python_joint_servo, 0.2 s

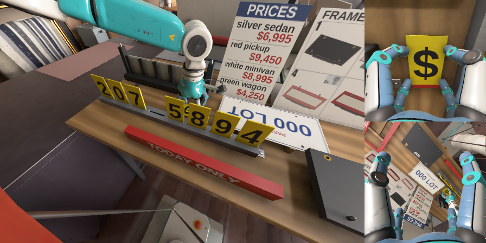R joints 133 86 -98 115 -51 98 144, 329 -300 495, 0 0 -100, 0 100 0, 126, tips 0 -73 123, 72 0 123, 0 72 123, -72 0 123. L joints 59 30 -79 81 -113 73 -70, 451 134 14, 0 0 -100, -70 -72 0, 75, tips 0 45 123, 42 0 123, 0 -44 123, -45 0 123. Torso joints 553. Base. Head 24 50. Camera 146 31 322, 59 26 -77, 41 -91 0
right.servo_j([2.314, 1.503, -1.714, 2.013, -0.888, 1.706, 2.505])
right.gripper.move(0.126)
right.move_thumb(0.000, -0.073, 0.123)
right.move_index(0.072, 0.000, 0.123)
right.move_middle(0.000, 0.072, 0.123)
right.move_ring(-0.072, 0.000, 0.123)
left.servo_j([1.037, 0.529, -1.383, 1.409, -1.965, 1.267, -1.225])
left.gripper.move(0.075)
left.move_thumb(0.000, 0.045, 0.123)
left.move_index(0.042, 0.000, 0.123)
left.move_middle(0.000, -0.044, 0.123)
left.move_ring(-0.045, 0.000, 0.123)
torso.move(0.553)
base.move(0.000, 0.000, 0.000)
head.move(0.418, 0.873)

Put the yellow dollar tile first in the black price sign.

right.servo_j([2.314, 1.502, -1.714, 2.012, -0.888, 1.706, 2.505])
left.servo_j([1.024, 0.578, -1.383, 1.433, -1.959, 1.256, -1.248])
left.gripper.move(0.072)
left.move_thumb(0.000, 0.046, 0.123)
left.move_index(0.043, 0.000, 0.123)
left.move_middle(0.000, -0.040, 0.123)
left.move_ring(-0.042, 0.000, 0.123)
